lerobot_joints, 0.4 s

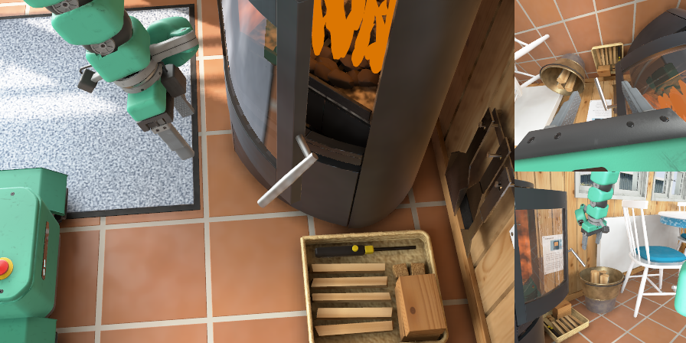R joints 4 13 -10 28 7 3 2, 617 -43 674, 37 -16 -92, 0 98 -17, 75. Torso joints 133. Camera 710 -599 1532, 1 49 -87, 100 -7 -2
{"j1.pos": 3.9, "j2.pos": 13.0, "j3.pos": -9.6, "j4.pos": 27.9, "j5.pos": 6.8, "j6.pos": 2.6, "j7.pos": 2.4, "grip.pos": 68, "t1.pos": 133.2}

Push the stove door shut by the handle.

{"j1.pos": 6.7, "j2.pos": 16.1, "j3.pos": -22.8, "j4.pos": 29.2, "j5.pos": 21.6, "j6.pos": -6.4, "j7.pos": 11.1, "grip.pos": 55, "t1.pos": 133.2}
